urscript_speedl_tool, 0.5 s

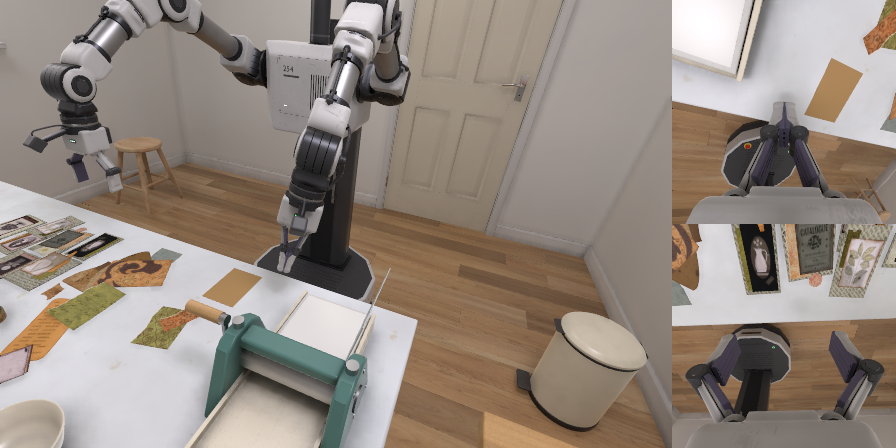R -516 342 714, 0 100 0, -93 0 38, 96. L -67 385 521, -23 96 -12, -97 -23 5, 0. Camera 457, 4 49 87, 100 -7 0

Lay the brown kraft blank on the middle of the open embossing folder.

speedl(in_tool([0.000, 0.000, 0.000, 0.00, 0.00, 0.00]), a=5) # right
rq_move(0) # right
speedl(in_tool([-0.018, 0.058, 0.037, -0.53, 0.17, -0.45]), a=5) # left
rq_move(255) # left
